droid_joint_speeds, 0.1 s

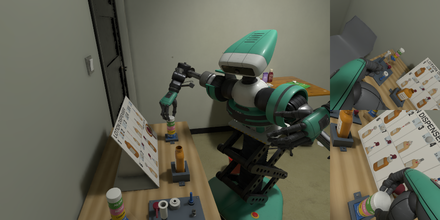R joints 150 76 -117 134 85 -67 43, 462 -197 143, -1 1 -100, 96 29 -1, 34, tips 15 22 124, 24 71 125, 6 72 125, -10 43 56, -22 41 51. L joints 8 54 65 130 102 -87 81, 397 339 306, 35 -87 -35, -88 -43 21, 96, tips 15 12 123, 21 -106 124, 4 -106 125, -13 -107 122, -28 -104 102. Torso joints 137. Base. Camera 950 651 623, -43 -80 -41, -86 50 -6

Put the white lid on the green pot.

[-0.07, -0.76, 0.11, 0.02, -0.31, -1.13, 2.46, 0.80, 0.000, 0.000, 0.000, 0.000, 0.000, 0.000, 0.000, 0.000, 0.000, 0.000, 0.000, 0.000, 0.000, 0.000, 0.000, 0.00, 0.00, 0.00, 0.00, 0.00, 0.00, 0.00, 0.00, 0.000, 0.000, 0.000, 0.000, 0.000, 0.000, 0.000, 0.000, 0.000, 0.000, 0.000, 0.000, 0.000, 0.000, 0.000, 0.000, 0.000, 0.000, 0.00]
